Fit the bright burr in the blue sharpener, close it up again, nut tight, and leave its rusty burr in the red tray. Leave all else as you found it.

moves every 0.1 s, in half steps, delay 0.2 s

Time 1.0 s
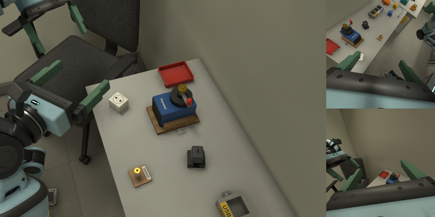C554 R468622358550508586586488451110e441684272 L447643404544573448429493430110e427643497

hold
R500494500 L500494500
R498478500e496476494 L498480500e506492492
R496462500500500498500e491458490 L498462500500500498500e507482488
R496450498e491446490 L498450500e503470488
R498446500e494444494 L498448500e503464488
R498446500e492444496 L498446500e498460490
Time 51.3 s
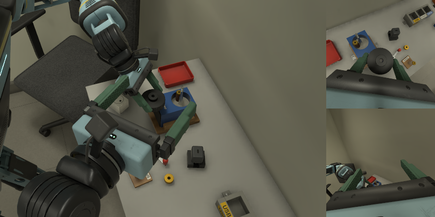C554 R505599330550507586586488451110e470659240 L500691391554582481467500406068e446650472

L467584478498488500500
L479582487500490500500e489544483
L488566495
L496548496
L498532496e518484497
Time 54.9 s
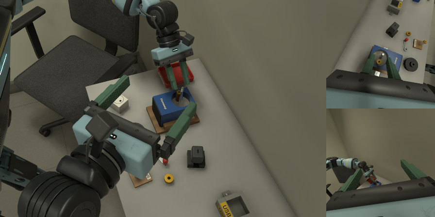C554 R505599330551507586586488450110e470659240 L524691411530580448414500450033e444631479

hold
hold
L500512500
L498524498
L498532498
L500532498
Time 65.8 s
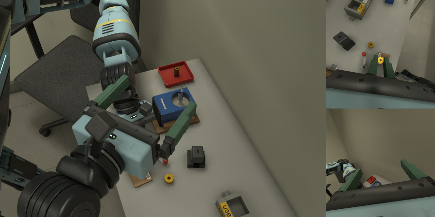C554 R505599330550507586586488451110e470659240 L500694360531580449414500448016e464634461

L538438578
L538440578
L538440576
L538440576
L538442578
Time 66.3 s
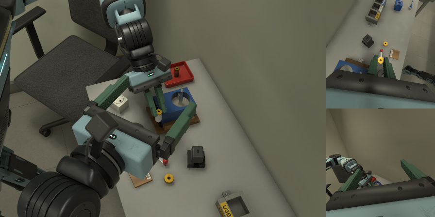C554 R505599330550507586586488451110e470659240 L510677382530580449414500449016e452623473

L538446578e469478520
L536462576
L534484572
L529524560
L526552547
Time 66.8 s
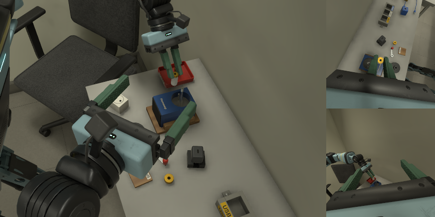C554 R505599330550507586586488450110e469659240 L519665403530580448414500449016e444619479

L516576531
L509584516
L504576506
L502558502e506516496
L500540500
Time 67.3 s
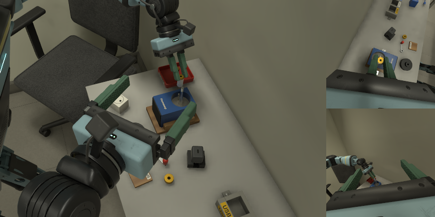C554 R505599330551508586586488450110e469659240 L523684410530580449414500449016e444627479

L500526500
L500512500
hold
hold
hold
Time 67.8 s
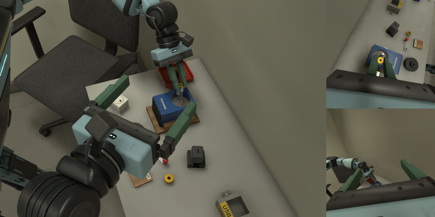C554 R505599330550507586586488450110e470659240 L523691410530580449414500449016e445629479

hold
L500506502
L500512502
L500514502
L500512500
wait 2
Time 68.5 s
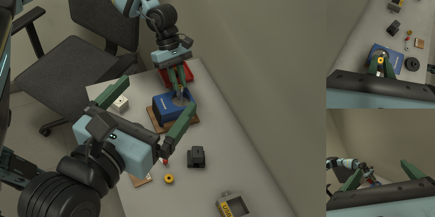C554 R505599330550507586586488450110e470659240 L523693411530580449414500449016e445630478

hold
L500508500
L500518500
L500526500
L500526498
L500520498
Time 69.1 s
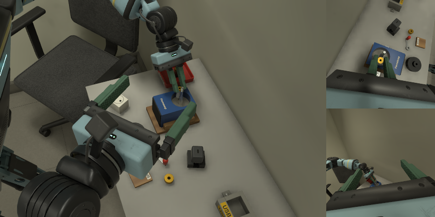C554 R505599330551507586586488450110e470659240 L523696411530580449414500449016e445632478

L500512500
L500508500
hold
hold
L500508500500500500517
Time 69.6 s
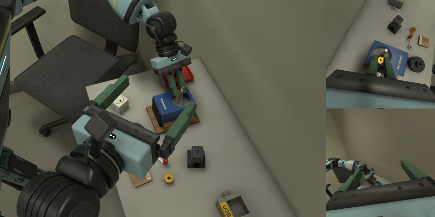C554 R505599330550507586586488450110e470659240 L523699411531580449414500449016e445633478

hold
hold
hold
L502498500
L502484500
L498464498
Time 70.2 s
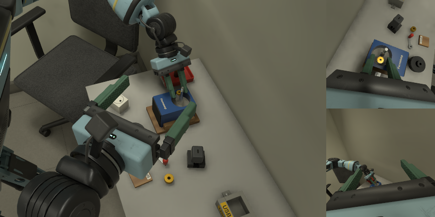C554 R505599330551507586586488450110e470659240 L523700411530580449414500449033e445633478

L490440494500492500500
L479428485502482502500e485458513
L463444472502472502500
L450468459500466500540
L442492453500464502540e490514505
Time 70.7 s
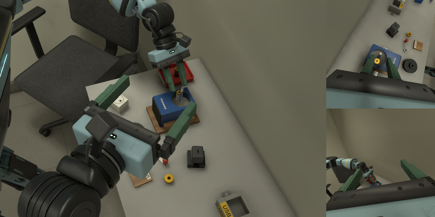C554 R505599330550507586586488451110e470659240 L520687408535581452419500441033e442626480

L438512451500462502540e498542498
L436526451500458502535e511554489
L435536447500456502500e527556475
L435548447500454502500e540562460
L442558453500454502500e545570450
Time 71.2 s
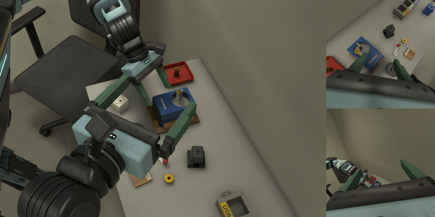C554 R505599330550507586586488451110e470659240 L504688395548582468445500417088e444635478

L452566464498460502500e537572448
L467566474498472500500e522564459
L483556485500484500500e509546472
L492542496500492500500e501528486
L496524500e496512494
